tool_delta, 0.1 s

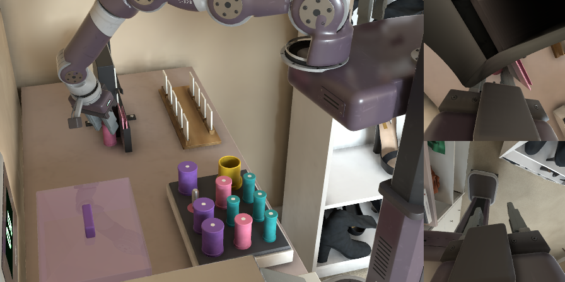R 381 540 1338, 1 100 -1, 69 0 72, 56. L -260 778 1231, 18 91 36, 91 -1 -41, 33. Base. Camera 1616, 0 56 83, 100 0 0

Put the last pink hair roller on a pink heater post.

R500500500 L499502495500500500468 B500500500
